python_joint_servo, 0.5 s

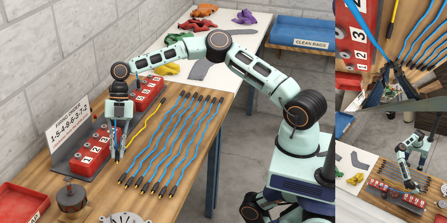R joints -159 -66 -113 69 -30 68 90, 603 244 78, -13 48 -87, -86 -49 -14, 13. Torso joints 313. Base. Camera 52 1094 924, 32 -76 -56, -93 -38 -2
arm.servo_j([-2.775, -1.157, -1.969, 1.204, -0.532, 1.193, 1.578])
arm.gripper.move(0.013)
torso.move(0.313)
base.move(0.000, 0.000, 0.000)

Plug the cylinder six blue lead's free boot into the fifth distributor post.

arm.servo_j([-2.709, -1.010, -1.975, 1.304, -0.693, 1.176, 1.412])
arm.gripper.move(0.000)
